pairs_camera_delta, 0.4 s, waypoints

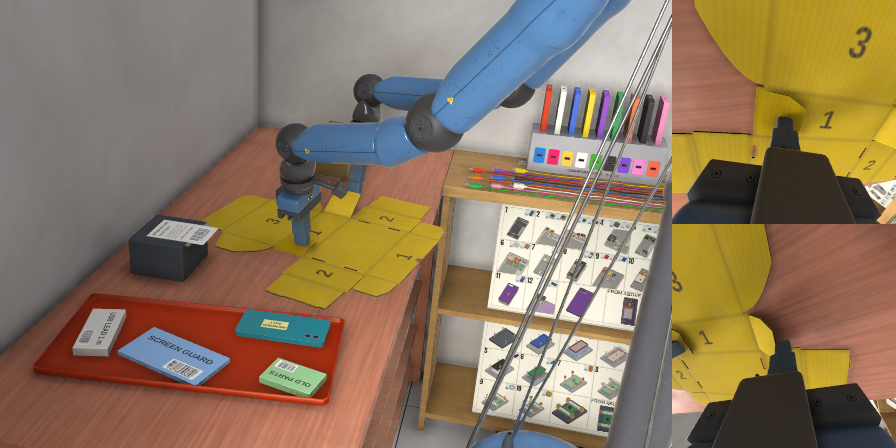R 45 -84 1767, -14 96 25, 44 -17 88, 0. L -70 30 1583, 3 83 56, 46 -51 73, 0. Base. Camera 725, 4 -90 -43

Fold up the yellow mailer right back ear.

R: position x=-30 y=+11 z=-50 rotation rx=-8.9 ry=-2.3 rz=+3.2 grip=+1 | L: position x=+2 y=+6 z=+3 rotation rx=+0.1 ry=+0.2 rz=-0.4 grip=+1
